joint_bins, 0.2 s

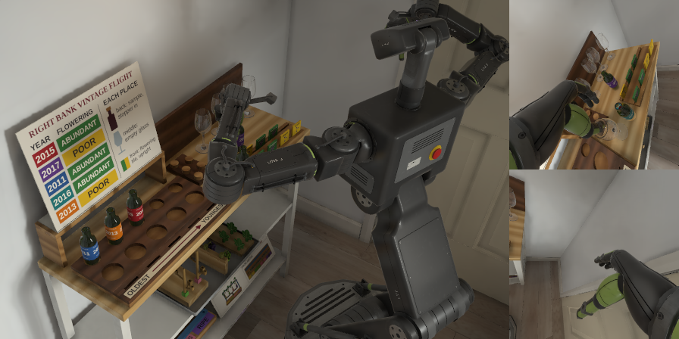R joints 102 78 -60 129 -96 105 -119, 365 -331 331, 0 0 -100, 96 -27 0, 96, tips 15 -12 123, 21 106 124, 4 106 125, -13 107 122, -28 104 102. L joints 102 84 -91 128 84 -62 24, 406 284 209, 2 -1 -100, -91 40 -2, 37, tips 15 -21 124, 24 -73 125, 6 -73 125, -10 -40 66, -21 -39 59. Torso joints 431. Base. Camera -748 1101 1256, 60 -47 -65, -59 -81 4

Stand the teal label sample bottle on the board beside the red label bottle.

128 128 128 128 128 128 128 255 128 128 128 128 128 128 128 128 128 128 128 128 128 128 128 127 116 111 134 112 143 138 98 128 128 128 128 128 128 128 128 128 128 128 128 128 128 128 128 128 128 128
